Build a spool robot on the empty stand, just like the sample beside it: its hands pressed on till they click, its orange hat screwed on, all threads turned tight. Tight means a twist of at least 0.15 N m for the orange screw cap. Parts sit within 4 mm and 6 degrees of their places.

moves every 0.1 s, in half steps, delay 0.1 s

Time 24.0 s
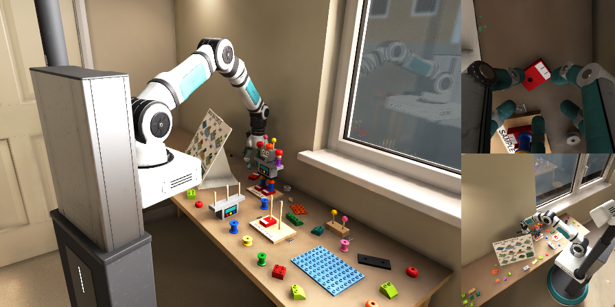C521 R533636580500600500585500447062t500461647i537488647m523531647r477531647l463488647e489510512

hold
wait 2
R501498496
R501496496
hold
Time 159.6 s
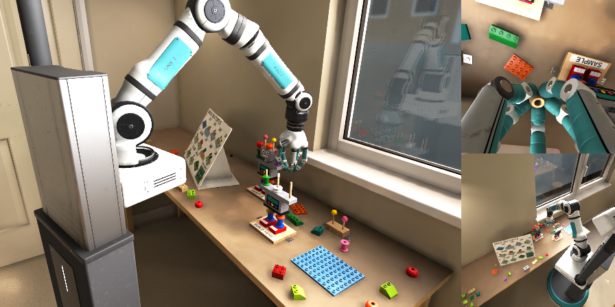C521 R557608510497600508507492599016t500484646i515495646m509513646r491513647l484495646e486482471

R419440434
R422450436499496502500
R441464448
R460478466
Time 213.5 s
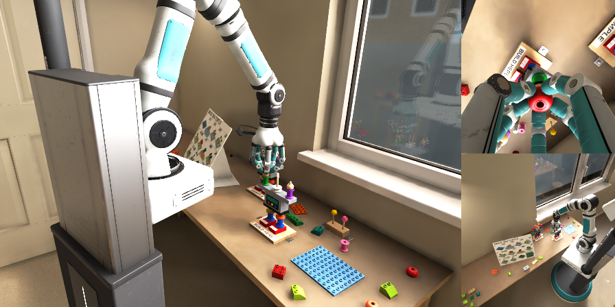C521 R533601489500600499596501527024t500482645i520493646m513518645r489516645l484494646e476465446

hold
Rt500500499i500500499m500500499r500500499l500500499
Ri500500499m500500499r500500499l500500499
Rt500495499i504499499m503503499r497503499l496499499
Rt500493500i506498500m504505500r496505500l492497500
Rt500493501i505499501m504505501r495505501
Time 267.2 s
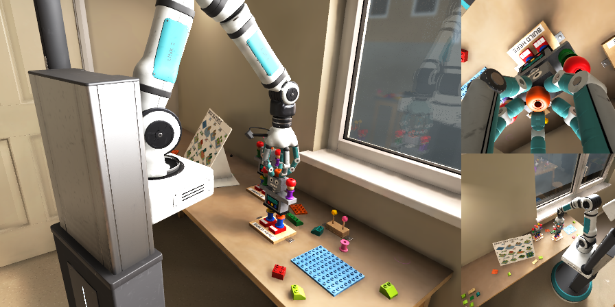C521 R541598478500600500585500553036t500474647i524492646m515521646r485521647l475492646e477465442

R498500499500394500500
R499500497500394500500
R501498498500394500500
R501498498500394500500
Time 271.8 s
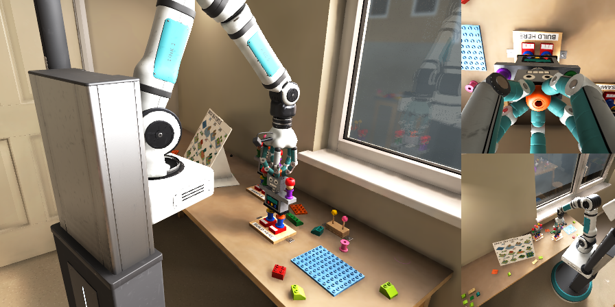C521 R541598478500600501540500592023t500480646i520494646m511516646r489515646l482495645e477465442

R498500499502606501500
R498498499500606500500
R498498499500604500500
R499500497500602500500
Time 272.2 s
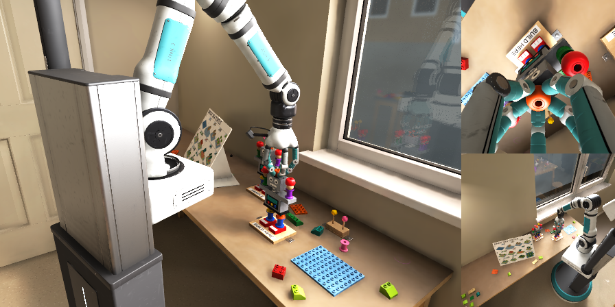C521 R541598478500600501590500544023t500480646i520494646m511516646r489515646l482495645e477465442

R501500498500602500500
R501500498500602500500
R498498499500600500500
R498498499500600500500
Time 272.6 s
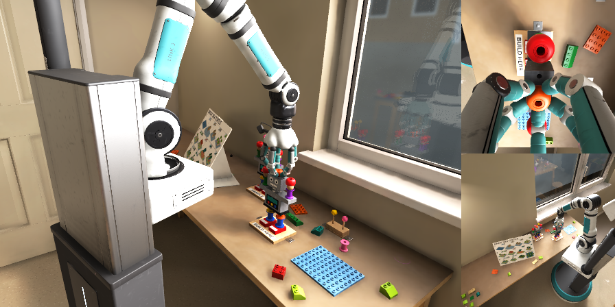C521 R542598478500600500591500459023t500480646i520494646m511516646r489515646l482495645e477465442

R499500497500600500500
R499500497501600498500
R499498497501602498500
R498498499502602501500
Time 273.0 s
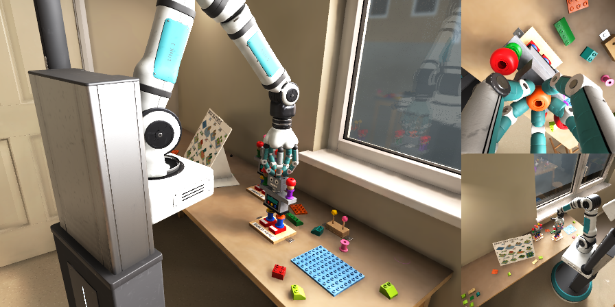C521 R542598478501600500538500408023t500480646i520494646m511516646r489515646l482495645e477465442

R498498499502600501500
R498498499500600500500
R498498499500602500500
R499498497500592500500t500526483i466509475r519472475l530510478
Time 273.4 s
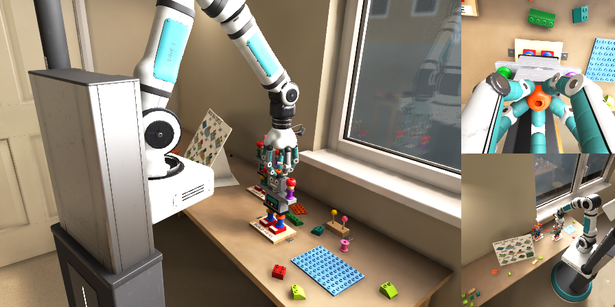C521 R541598478501600500464500407023t500480646i520494646m511516646r489515646l482495646e477465442

R499498497500554500500
hold
Rt500523486i470509479m482475479r517476480l526508482
Rt500519489i475508484m485479484r514480485l521507487
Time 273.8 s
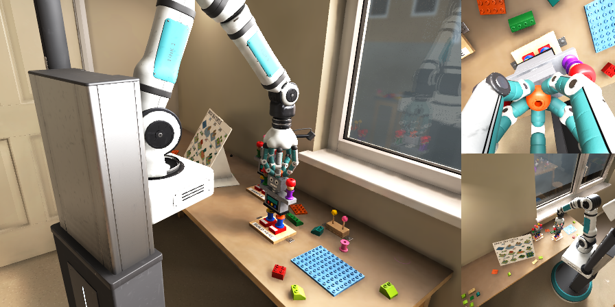C521 R541598478501600500428500431023t500480646i520493646m511516646r489515646l482495646e477465442

Rt500513494i483505491m490485491r509486491l514505493
Rt500503498i495501498m497496498r502496498l504501498
R500500500t500500499i500499500m500500499r501500500l500500499
Rt500500499m500500499r500500499l500500499
Rt500500499i500500499m500500499r500500499l500500499
R499500497t500499500i500500499
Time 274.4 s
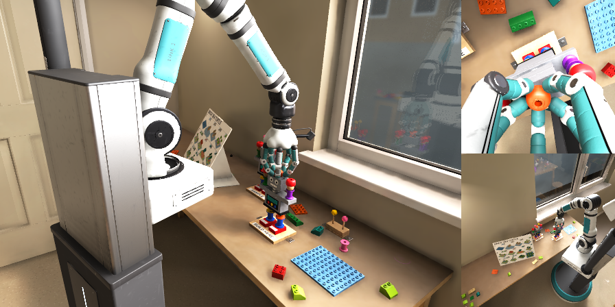C521 R541598478501600499428500430027t500477646i522492647m512518646r488517647l480494646e477465442

R499500497500494500500t500497500i503499500m502502500r498502500l498499500
R501500498500474500500i503499500r498502500l497499500
R501498498500450500500m502502500r498502500
R499498497502424501500t500500499i500500499r500501500l499500500
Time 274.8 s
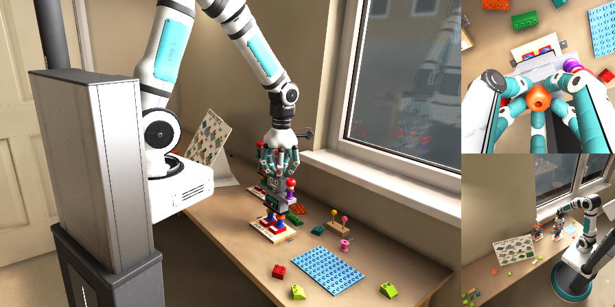C521 R541599478501600499438500421032t500475646i524492646m514519646r486518646l478493646e477465442

R498498499502406501500t500501500i499500500r500501500l499500500
R498498499500398500500t500500501i500500501r499502500
R500498500500396500500t500499501i500500501m501501501l499499501
R501498498500398500500l499499501
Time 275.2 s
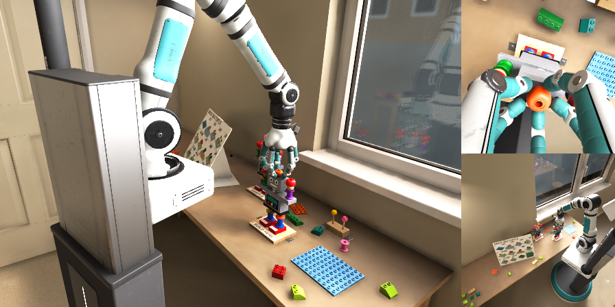C521 R541598478500600500505500400034t500475647i524491647m514520646r486520646l477493646e477465442

R499498497500398500500
R499498497500396500500
R498498499500396500500i501500500
R500498500500396500500
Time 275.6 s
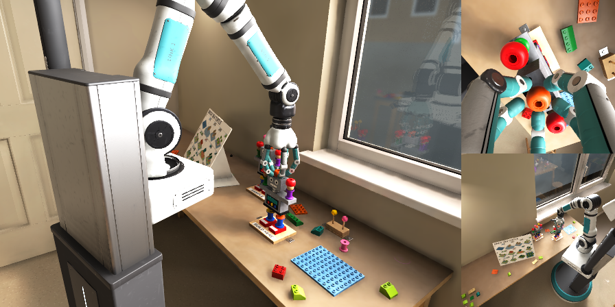C521 R541598478500600500567500426036t500474647i524492647m515521647r485521646l476492647e477465442

R501498498500394500500
R499498497500394500500
R499500497500394500500
R498500499500394500500
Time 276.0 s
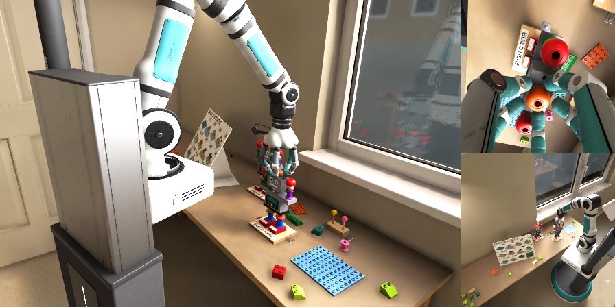C521 R541598478500600500600500496036t500474647i525491647m515521647r485521646l476492647e477465442

R500498500500396500500
R499498497500396500500
R499498497500394500500
R499498497500394500500
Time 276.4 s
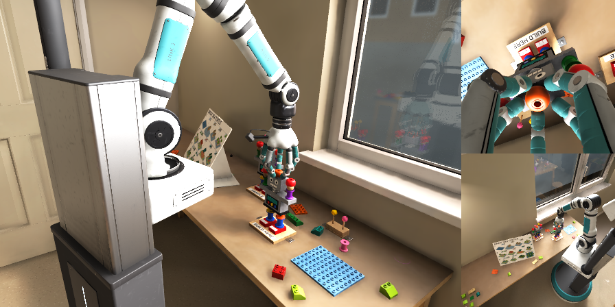C521 R541598478500600500565500576036t500474647i525491647m515521647r485521646l476492647e477465442

R500498500500394500500
R500500500500394500500
R499500497500394500500
R499498497500394500500
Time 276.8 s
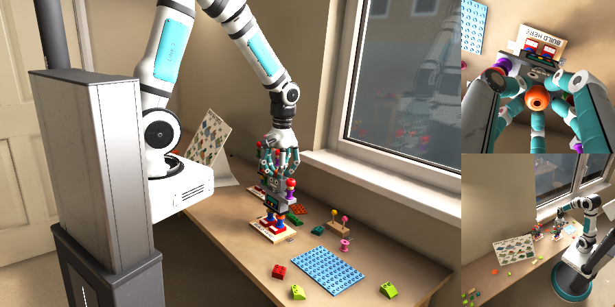C521 R541598478500600500491500600036t500474647i525491647m515521647r485521646l476492647e477465442

R499498497501396498500
R498498499501396498500
R498498499500394500500
R499500497500394500500
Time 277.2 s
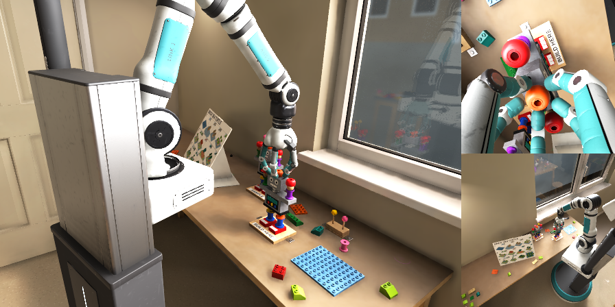C521 R541598478500600501429500571036t500474647i525491647m515521647r485521646l476492647e477465442

R501500498500394500500
R499498497501394498500
R498498499501402498500
R498498499500440500500
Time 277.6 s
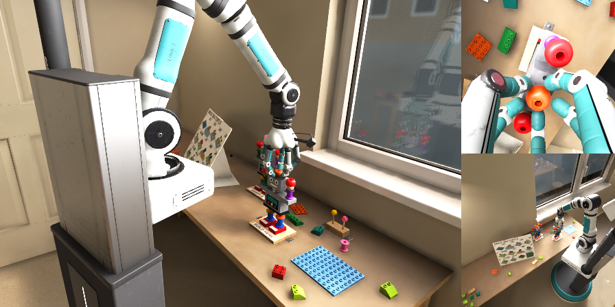C521 R541598478500600501401500488036t500474647i525491647m515521647r485521646l476492647e477465442

R501500498500478500500
hold
hold
Rt500502500i498501500m499499500r501499500l502501500
R498500499t500505500i495502500m497496500r503496500l505502500
